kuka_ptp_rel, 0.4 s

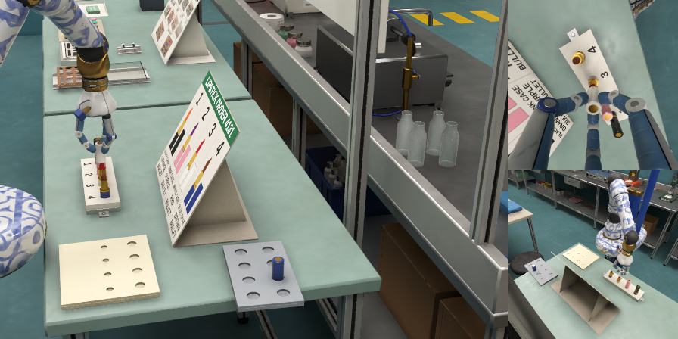R joints -12 28 38 112 -22 48 -60, 364 289 130, -1 0 -100, -54 84 0, 18, tips 0 -17 146, 15 8 146, -15 8 146. Torso joints 587. Base. Camera 324 -1473 883, 21 88 -43, 97 -23 0

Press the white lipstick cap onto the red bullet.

PTP_REL {A1 -0.81, A2 1.29, A3 -0.89, A4 0.53, A5 -1.22, A6 -1.64, A7 1.01}
GRIP(2.6)
